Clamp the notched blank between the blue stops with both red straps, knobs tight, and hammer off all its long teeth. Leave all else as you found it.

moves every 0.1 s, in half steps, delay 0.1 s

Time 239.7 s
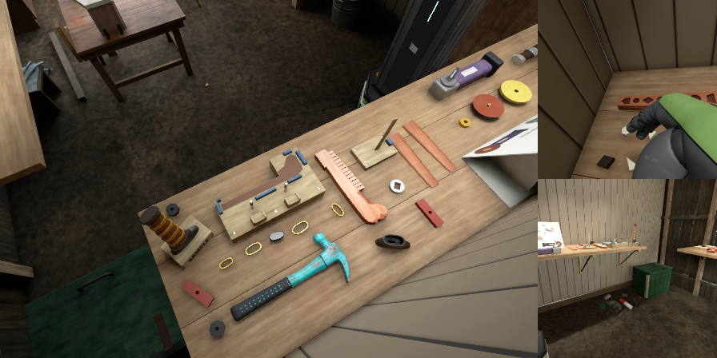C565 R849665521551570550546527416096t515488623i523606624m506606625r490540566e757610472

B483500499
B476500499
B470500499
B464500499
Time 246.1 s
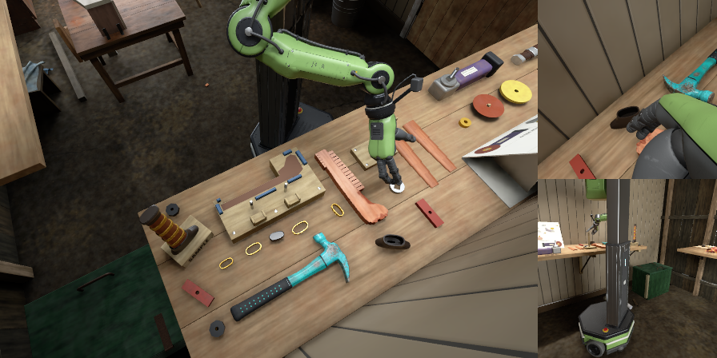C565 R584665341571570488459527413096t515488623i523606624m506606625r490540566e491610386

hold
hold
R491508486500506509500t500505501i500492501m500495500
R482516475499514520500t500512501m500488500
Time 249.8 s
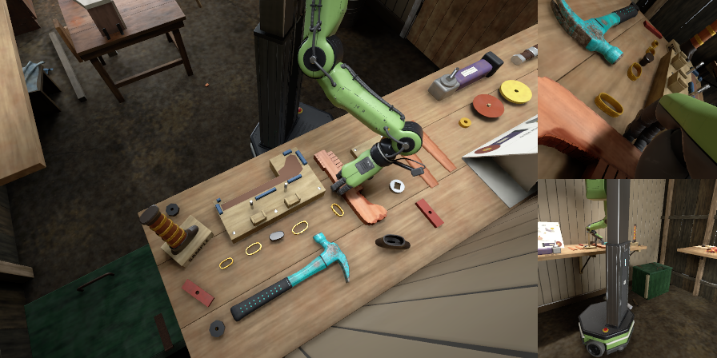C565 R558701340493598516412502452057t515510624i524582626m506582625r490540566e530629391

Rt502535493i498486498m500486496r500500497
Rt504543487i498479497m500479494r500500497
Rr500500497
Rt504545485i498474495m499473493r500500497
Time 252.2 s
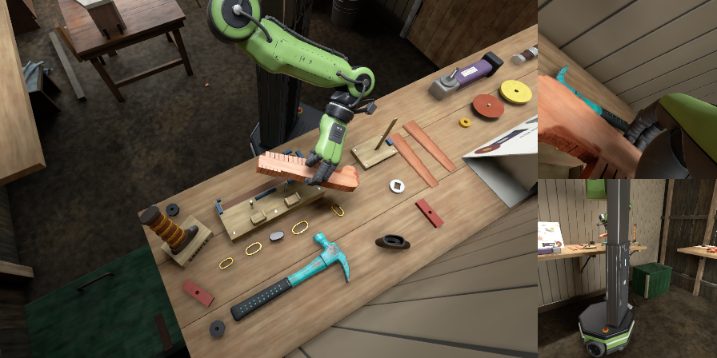C565 R525666334452586484499482402054t515512624i524581625m507581625r490544555e484592376

R500498500500500500500t502531493i499486498m499485496
Rt503539490i498481497m499480495
Rt503541488i498480496m499479494 B499500500
B491500500
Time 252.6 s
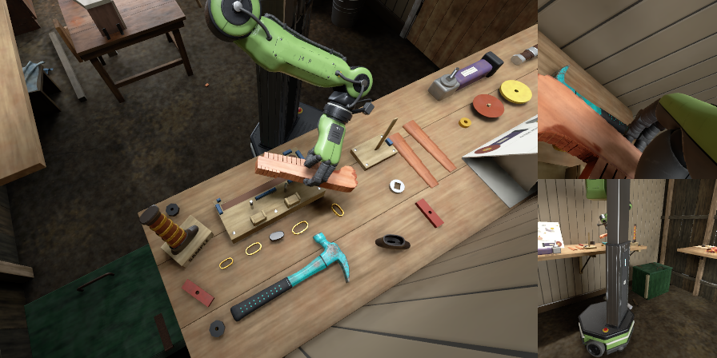C565 R525666334452586484499482402052t515513624i524581625m506580625r490544555e484591376

Rt503539489i499481497m500481495 B476500500
Rt502536491i499483498m500482496 B460500500
Rt502531493i499485498m500485496 B451500500
Rt501526495i499487499m499487497 B450500500
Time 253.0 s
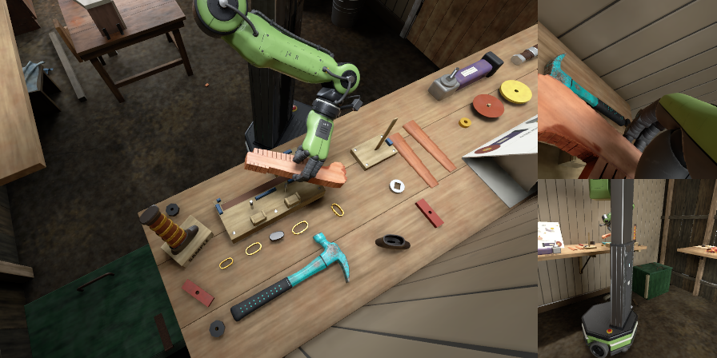C565 R513666340452586484499482402053t515513624i524581626m506581625r490544555e471592382

Rt501523496i499489499m499488497 B457500500
Rt501521497i499490499m500489498 B472500501
Rt501520497
Rt501524495i499489498m500488497
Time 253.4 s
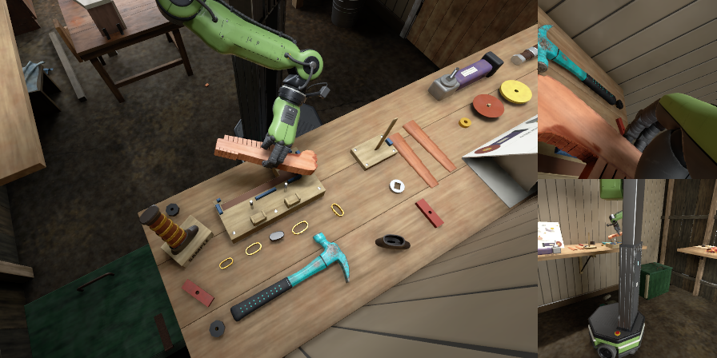C565 R500665346453587484499481402053t515512625i524581626m506581626r490544555e460591388

R510500498t502532493i499485498m499485496
Rt503538490i498482497m499481495
Rt503540489i498481497m499480494
Rt503539489
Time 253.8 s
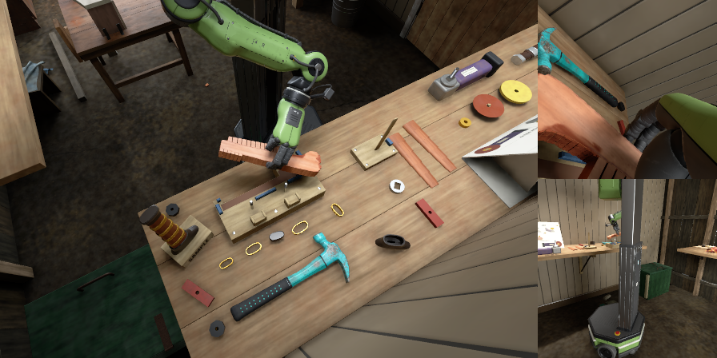C565 R502665345452586484499482402052t515513624i524581625m506580625r490544555e460592387

Rt503537490m500481495
Rt502535491i499483497m500483495
Rt502531493i499485498m500485496
Rt501527495i499487499m500487497
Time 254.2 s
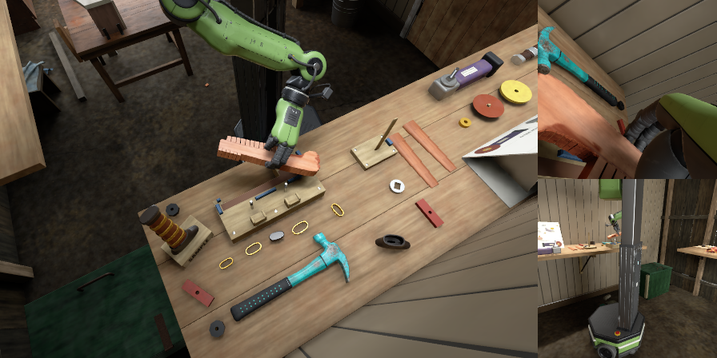C565 R502666345452586484499482402052t515513624i524581625m506580625r490544555e460592388

Rt501525495i499488498
R499492502t501523496i499489499m499488498e500492500
R502478501e500478500
R502464501t501525495i499488499m499487497e500464500
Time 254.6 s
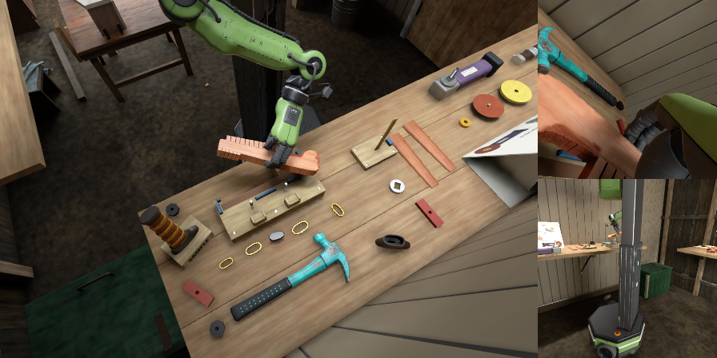C565 R501665346452586484499482402053t515513624i524581625m506581626r490544555e460591388

R502458501t501529494i499486498m500485496e500460500
R499466502t502533492i499483497m500483495e500468500
Rt502535491i499482497m500482495
hold
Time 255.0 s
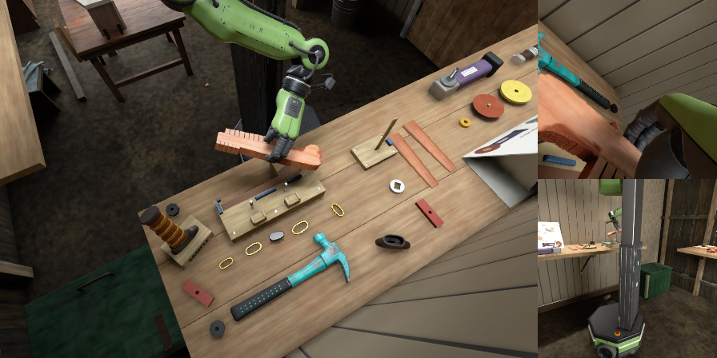C565 R502657346452586484499482402052t515513624i524581625m506580625r490544555e460584388

hold
R502498501t502533492i498484498m499483496
Rt502531493i498485498m499484496
R500500500500498500500t501529494i498486498m499486496
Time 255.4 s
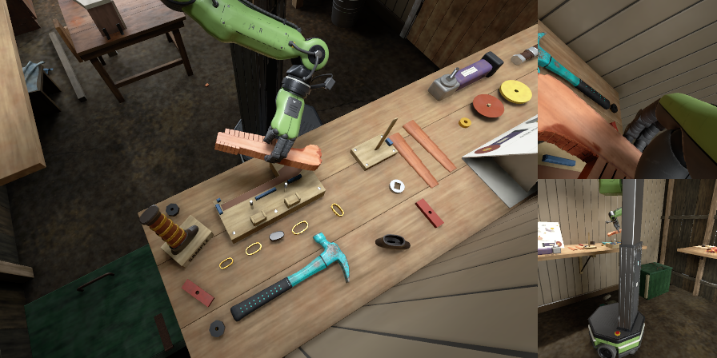C565 R502658345452586484499482402053t515513624i524581625m506580625r490544555e460583388

R496510486501490498500t501527495i499487499m500486497
R488524471505478496500t501526495m500487497
R481540463511464492500i499488499
R476548460518456491500
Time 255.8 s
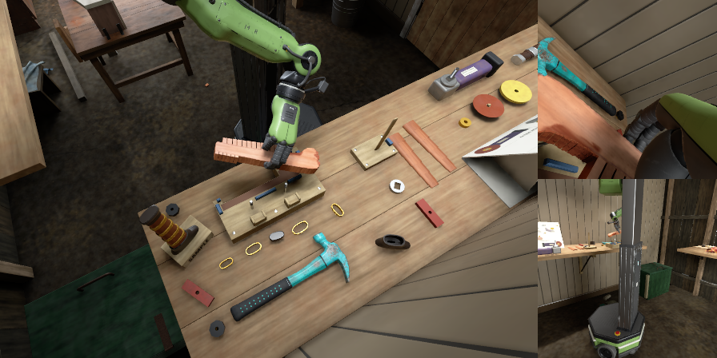C565 R499662340457588481514485402053t515513624i524581626m506581625r490544555e460576384

R474548473527454492500t501527495i499487498m499486497
R475544487531458492500t501529494i499486498m499485496
R482536500532466494500
R487524507527476496500
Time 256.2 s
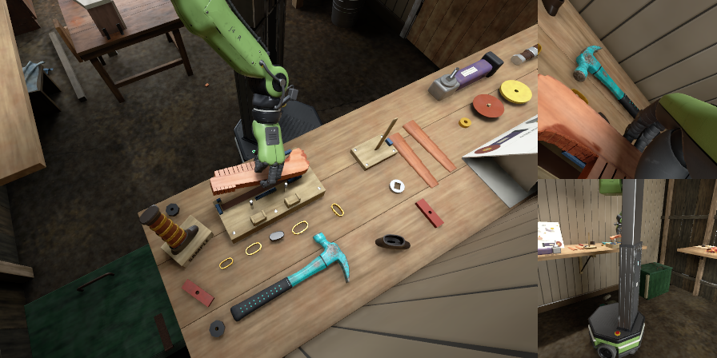C565 R495671336466593487539502408053t515513624i524581626m506580625r490544555e463564377

R492512507515488497500t501530493i499485498
hold
R501498503500500500500
hold
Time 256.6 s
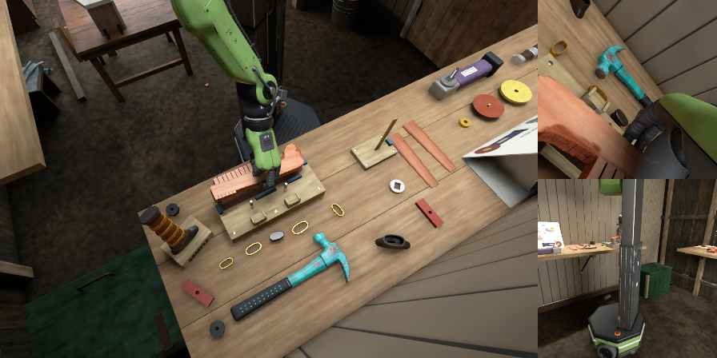C565 R494674337468595494547510412053t515513624i524581626m506580625r490544555e466560374

R502498501
hold
hold
Rt501529494i499486498
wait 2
R500508500502500496500
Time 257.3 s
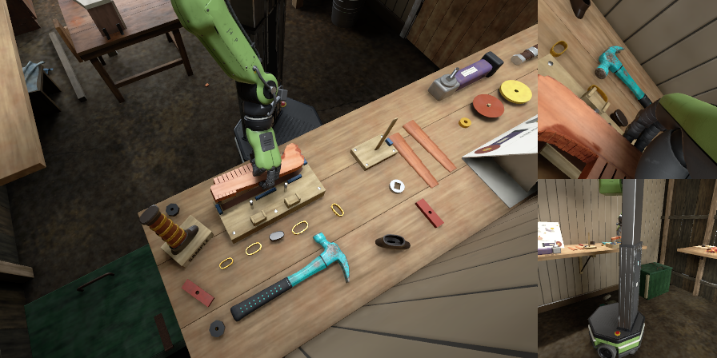C565 R494674337468595493547510412053t515513624i524581626m506580625r490544555e466560374

R502522501503498490500
R502538501504496484500
R503548504506496480500
R503546504505496482500
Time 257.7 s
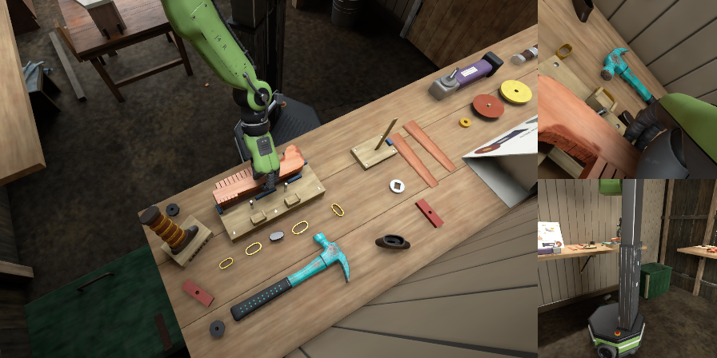C565 R494679337476597495549508413053t515513624i524581626m506580625r490544555e460567380

R506540501500496487500
R505530498499498493500
R504522500498500495500
R502516501
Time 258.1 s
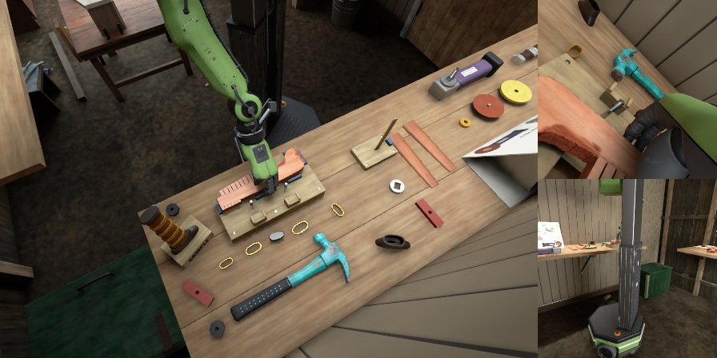C565 R495688338484599496551505414053t515513624i524581626m506580625r490544555e455581391

R499514502498500499500
R499510502t502529494i499488499m500486497
hold
Rt502532494i500488499
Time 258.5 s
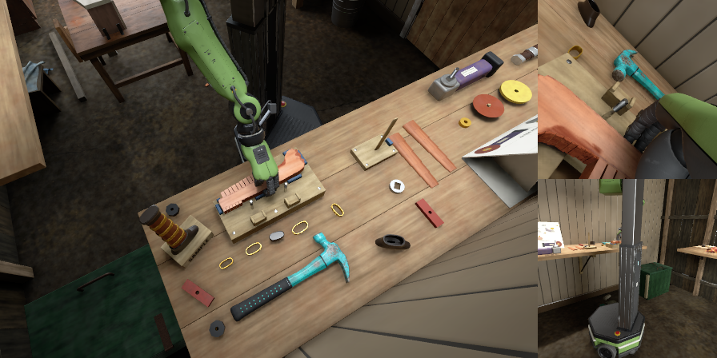C565 R495689338485599494551503414053t514511624i523579625m506579625r490544555e456584392

Rt503532494i500487499m500487497
hold
R493504505504502502500i500489499
R495500504504504502500
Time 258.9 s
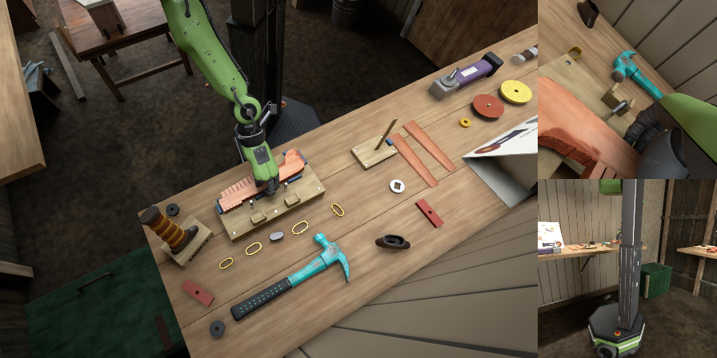C565 R495689337486599494551502414053t514510624i523578625m506577625r490544555e456584392

hold
R499502506501504503500
R495502504
R492504503t504532494i500490499m500489497
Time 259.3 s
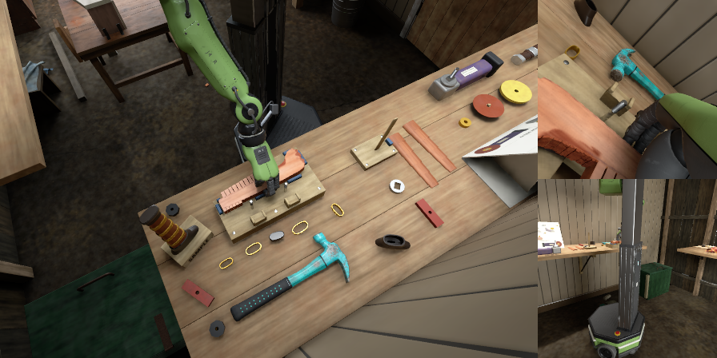C565 R495689337485599495549503413053t513510624i523578625m506578625r490544555e456584392

R492506503502500501500
R495506504
hold
hold
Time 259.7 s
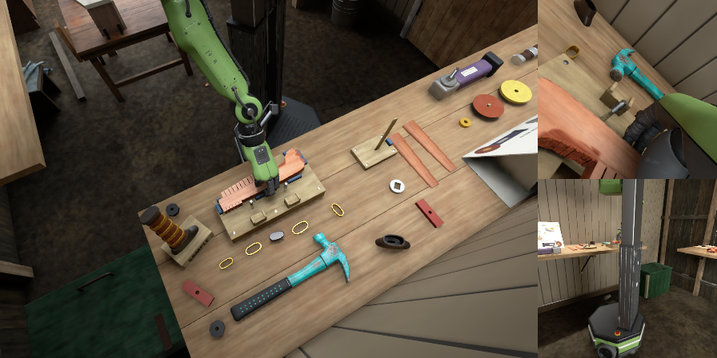C565 R495689337485599495549503413053t513510624i523577625m506577625r490544555e456584392

R495504504504496502500
R495500506504492502500
R496502507504492502500
R498502508t503530495
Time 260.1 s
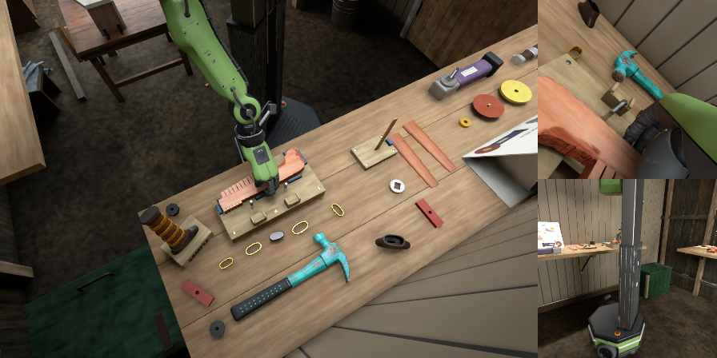C565 R495689337486599495552503415053t515510624i523578625m506577625r490544555e456583392

R495504506
R491504504
R493506505
R495506506501500503500
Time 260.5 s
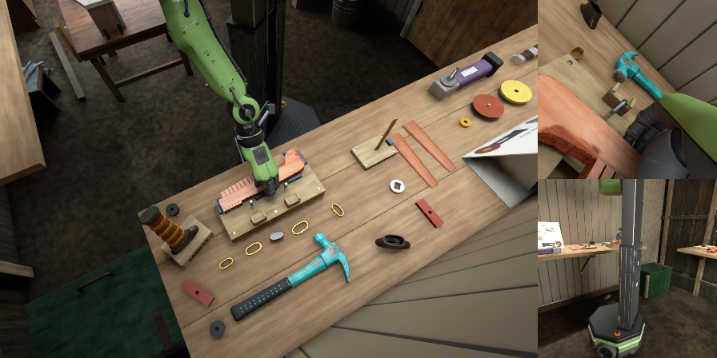C565 R495689337486599495553503415053t516510624i523578625m506577625r490544555e456583392

Rt501531494
Rt501533494
R495506506
hold
hold
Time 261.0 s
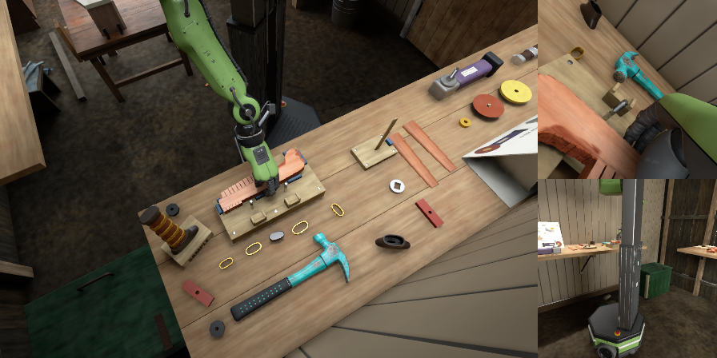C565 R495689337486599494553503415053t516510624i523578625m506577625r490544555e456584392

R494504508504502502500
R495500509504504502500
R497500510
R497502510
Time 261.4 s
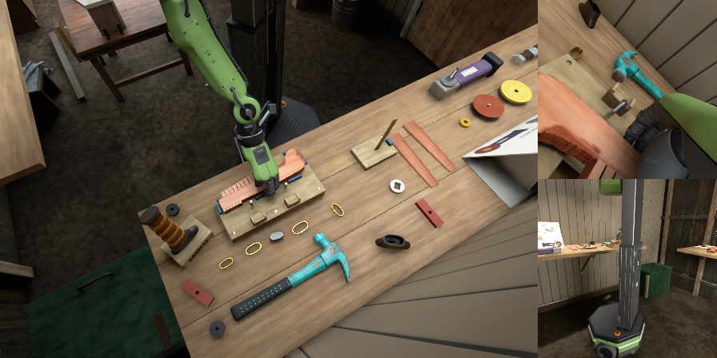C565 R495689337486599495551503414053t515510624i523578625m506578625r490544555e456583392

R494504508
R492504507
R492506507
R496506507
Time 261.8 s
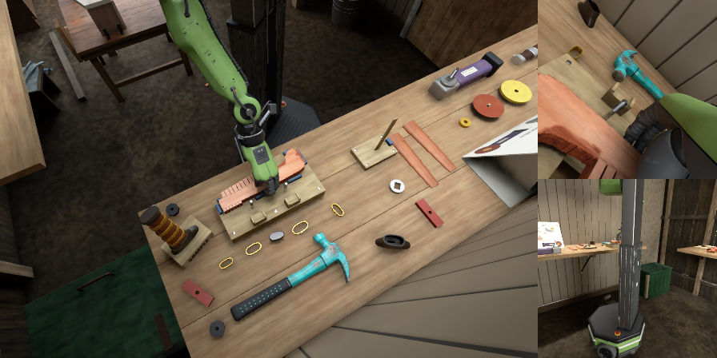C565 R495689338486599495551503414053t515511624i523579625m506578625r490544555e456583392

hold
Rt503532494i500488499m500487497
hold
hold
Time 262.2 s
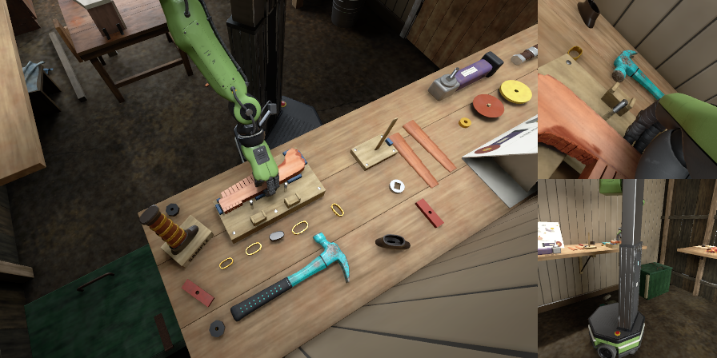C565 R495689337486599495551503414053t515510624i523578625m506578625r490544555e456584392

R496504507
R497500505
R500500504501500503500
R502502505
R498504504
R495504502t504532494i500489499m500489497
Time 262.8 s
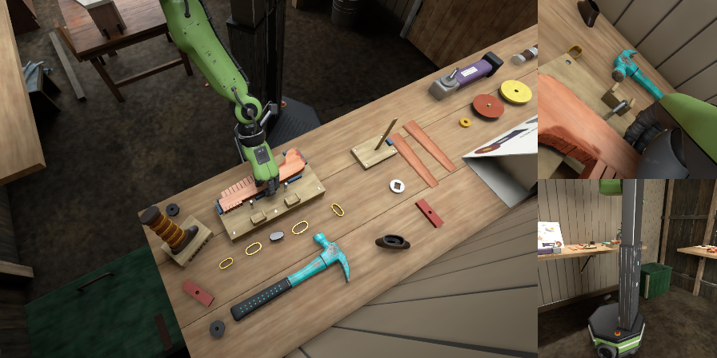C565 R495689337485599494551503414053t515510625i523578625m506577625r490544555e456584392

R495506502
R498506504502500501500
Rt502531494i499490499
hold
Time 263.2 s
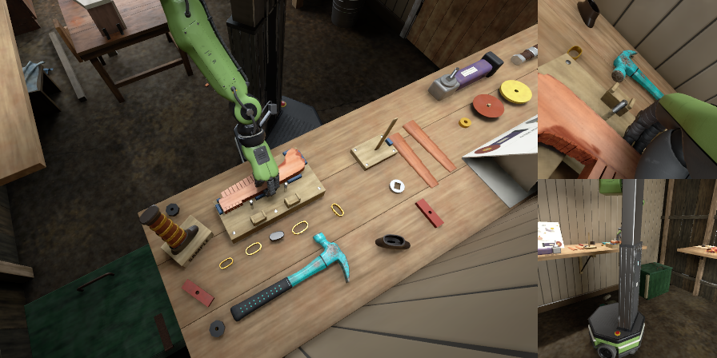C565 R495689337485599494551503414053t515510625i523578625m506577625r490544555e456584392

R497506505
Rt502533494i500490499
hold
R495502506502504501500
R495500506504508502500
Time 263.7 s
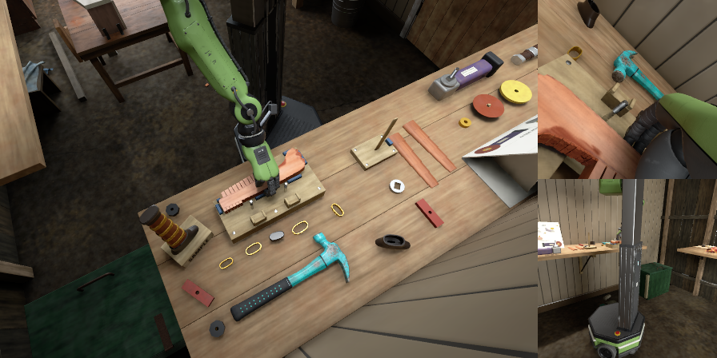C565 R496689337485599495550503414053t514510624i523578625m506577625r490544555e456584392

R496500507502508501500
R498502508501506503500
R494502506t505533494m499488497
R491504504502502501500
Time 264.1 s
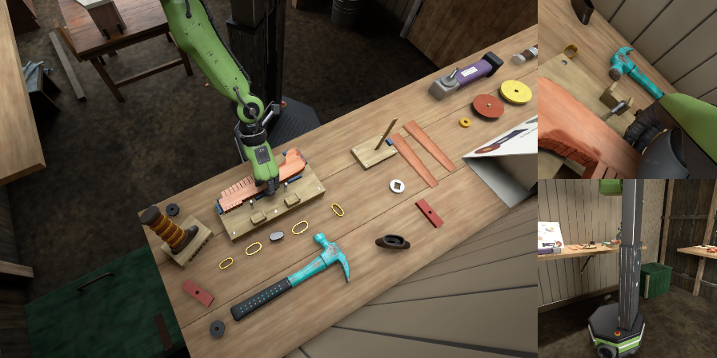C565 R496689338485599495547503412053t513510624i523578625m506578625r490544555e456584392

R494506503502500501500
R495506504t506531494
R494506506502500501500
hold
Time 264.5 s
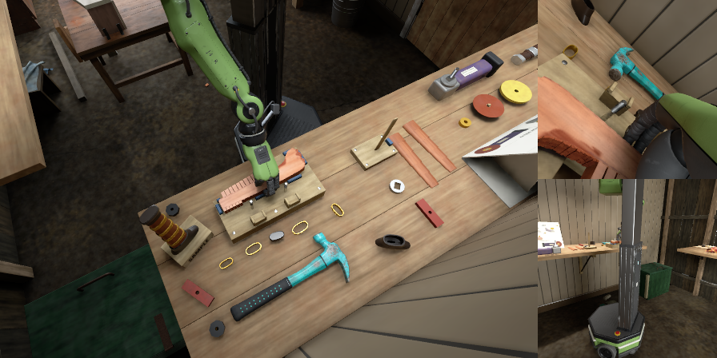C565 R496689338485599495548503412053t513510624i523578625m506578625r490544555e456584392

hold
R495504506503492504500t507532494
R495500506503486504500
R496502507504488502500
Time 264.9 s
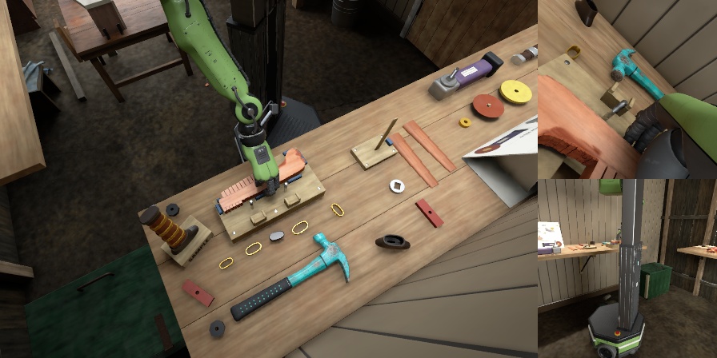C565 R495689337485599494552503415053t516510624i523578625m506578625r490544555e456583392

R500502509502492501500
R495504509502496501500
R493504505
R493506505t501531494m500489497
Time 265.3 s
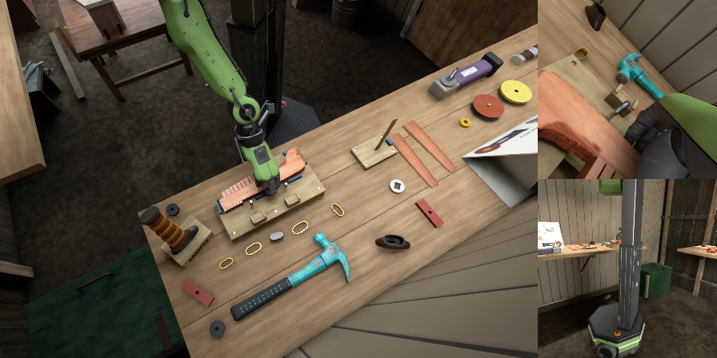C565 R495689338485599494555503417053t517510625i522578625m505577625r490544555e456583392

R495508506502502501500
hold
Rt500532494
hold
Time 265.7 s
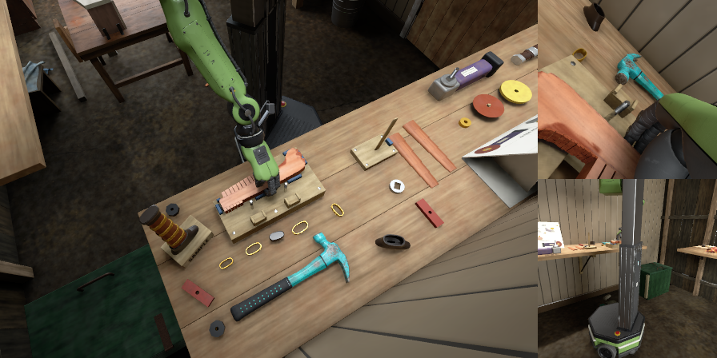C565 R496689337486599494555503416053t516510624i522578625m505577625r490544555e456584392

hold
R495500506503504504500
R494494503503508504500
R495492502
R496492503501504503500
R496492503
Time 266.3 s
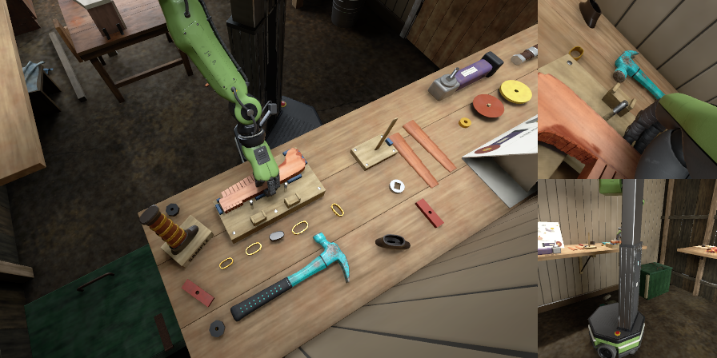C565 R495688337485599496552504414053t515510624i523579625m506578625r490544555e456582391

Rt503530494
hold
Rt503528495
hold
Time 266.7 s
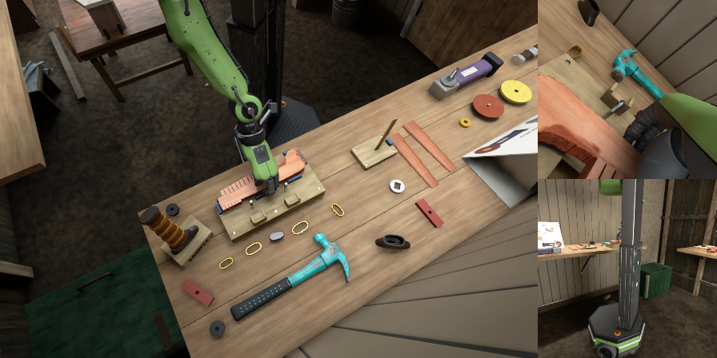C565 R495688338484599496551504414053t516511624i523579625m506579625r490544555e456581391

hold
R499498502500498500500
R497498501499498502500
R497502501499498502500
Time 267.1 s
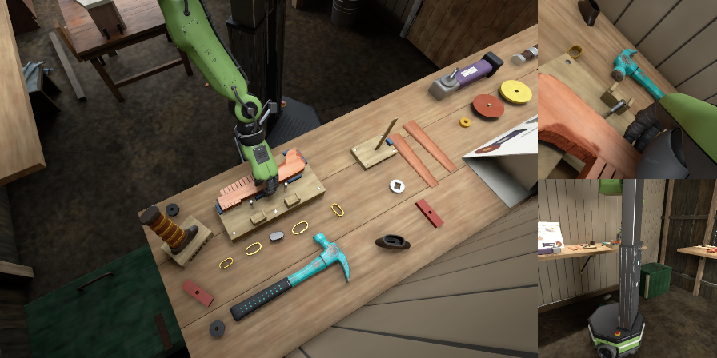C565 R495688338484599496552505414053t516511624i523580625m506579625r490544555e456581391

R499504502
R499506502
R502506501
R502508501
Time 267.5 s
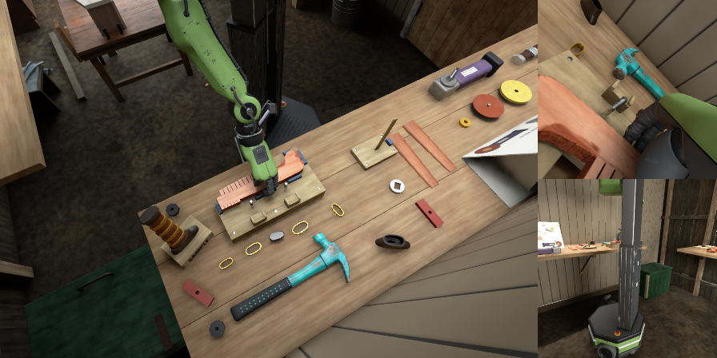C565 R494688338483598495552504415053t517511624i523579625m506579625r490544555e456582392

R500510500500500500500t503529494
hold
Rt503533494i499489499m500488497
hold
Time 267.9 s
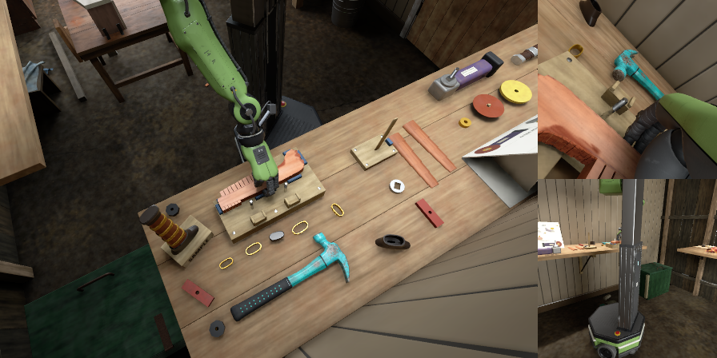C565 R495689337484599494552503415053t516509624i522577625m506577625r490544555e456584392

Rt501534493i500490499
Rt501526496i500493499m500492498
R495504504t501509500i500498500m500497500
R495502504t501499500i500501500m500501500
